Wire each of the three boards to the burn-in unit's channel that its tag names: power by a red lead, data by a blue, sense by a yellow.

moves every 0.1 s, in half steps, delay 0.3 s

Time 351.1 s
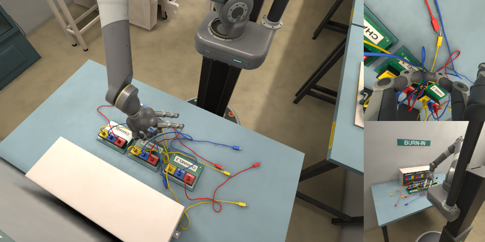C561 R470691342524597496590479539000t500486659i530624657m500508661r470624657e463550409

Rt500518488i500492506r500492506
R500498500i500492506m500472479r500492506
R500486500i500492505r500492505
R500472500i500492505r500492505
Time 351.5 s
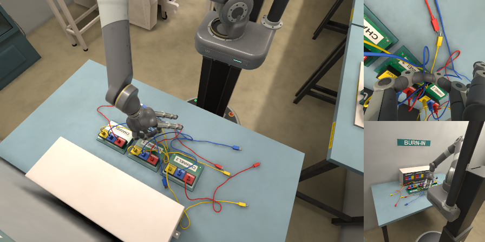C561 R470691342524597496590479539000t500489657i530615665m500505658r470616664e463550409

R501456497r500492505
R504442491i500493504r500492505
R508434483r500492504
R510432478r500495502
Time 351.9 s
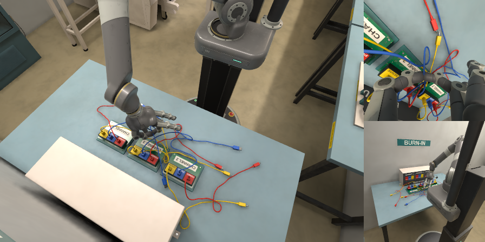C561 R470687342524597496590479539000t500489657i530606671m500505659r470606670e465546411

R510432470i500497501r500497501
R511434468r500496501
R512436467i500498501
R511434465i500496501
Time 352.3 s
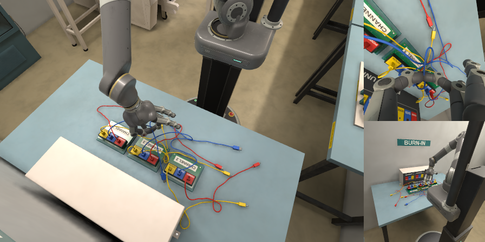C561 R471672338524597496590480539000t500489657i530600674m500505659r470598675e471538412

R511432468
R509430473i500497501
R508428483
R503428493
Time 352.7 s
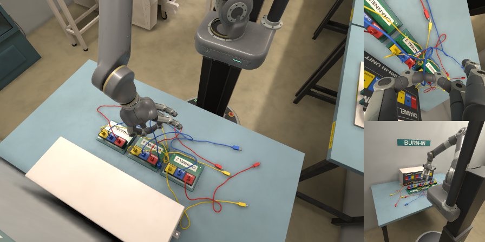C561 R474657330524597496590479539000t500489657i530596676m500505659r470594676e476532411

R499430505
R497432514e522476529
R494442518e519480528
R494456518e520482521
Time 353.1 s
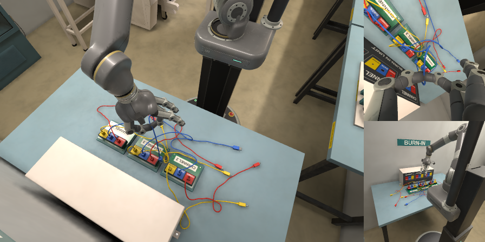C561 R475641327524597496590479539000t500489657i530595676m500505659r470594676e483525414

R496470512
R496480509
R498490504
hold
